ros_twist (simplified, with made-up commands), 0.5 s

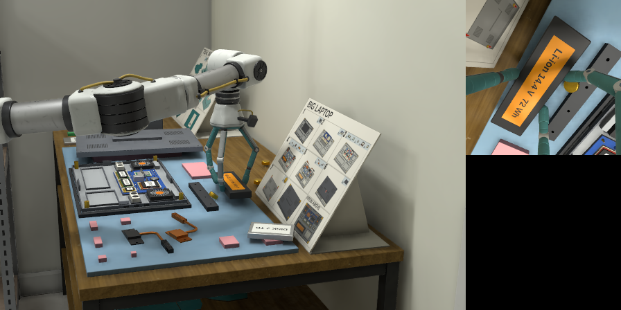R 744 -149 46, 1 0 -100, -100 3 -1, 65, tips 0 -43 199, 31 21 199, -31 18 199. Base. Camera 255 -1649 553, 31 91 -27, 95 -32 1

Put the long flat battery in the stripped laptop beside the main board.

twist: {linear: {x: -0.070, y: 0.048, z: 0.046}, angular: {x: 0.00, y: 0.00, z: 0.74}}
gripper: {position: 0.050}
thumb: {thumb_x: 0.000, thumb_y: 0.000, thumb_z: 0.000}
index: {index_x: 0.002, index_y: -0.002, index_z: 0.000}
middle: {middle_x: 0.000, middle_y: -0.003, middle_z: -0.001}
cmd_vel: {linear: {x: 0.000, y: 0.000}, angular: {z: 0.000}}
